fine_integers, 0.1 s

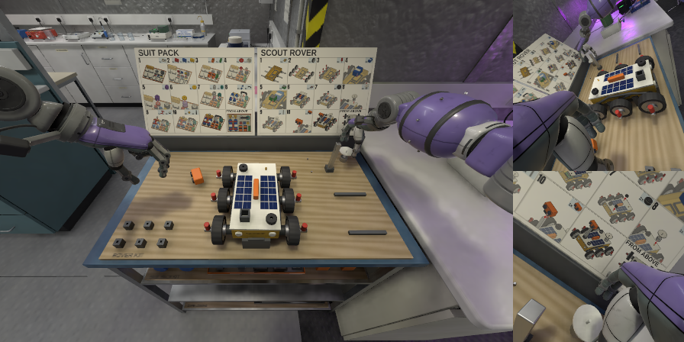R 707 -334 918, 0 0 -100, 100 1 0, 77, tips 14 0 124, 24 93 125, 7 93 125, -10 40 66. L 452 241 1030, 0 0 -100, -50 87 0, 39, tips 15 -19 124, 24 -74 126, 6 -74 125, -10 -40 66. Base. Head 0 45. Camera 165 0 1324, 71 0 -70, 0 -100 0
70679,-33426,91820,22132,22278,-77,7731,1449,32,12438,2388,9268,12545,651,9258,12514,-986,4047,6596,45209,24087,102951,-8129,30345,26,3931,1514,-1950,12444,2397,-7396,12563,638,-7366,12529,-987,-4047,6581,0,0,0,10,7796

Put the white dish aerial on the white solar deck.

70579,-33323,91823,22136,22279,-75,7735,1454,39,12440,2385,9285,12544,646,9243,12510,-985,4047,6605,45207,24090,102950,-8130,30344,27,3978,1580,-1874,12441,2404,-7423,12559,607,-7397,12526,-989,-4046,6590,-25,8,0,15,7796
